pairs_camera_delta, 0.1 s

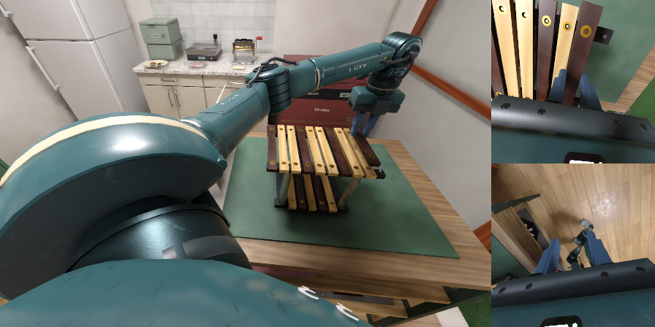R 513 328 7, -1 73 68, -24 66 -71, 46. L 331 -93 563, 0 73 68, 100 6 -7, 23. Base. Head 57 43. Camera 567, 0 -73 -68

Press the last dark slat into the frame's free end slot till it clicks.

R: position x=-1 y=+0 z=+0 rotation rx=+0.0 ry=+0.0 rz=-0.1 | L: position x=-1 y=+0 z=+0 rotation rx=+0.0 ry=+0.0 rz=-0.1 grip=-23 | base forward=+24 left=-18 turn_left=+0.0 | head pan=-0.1 tilt=+0.0
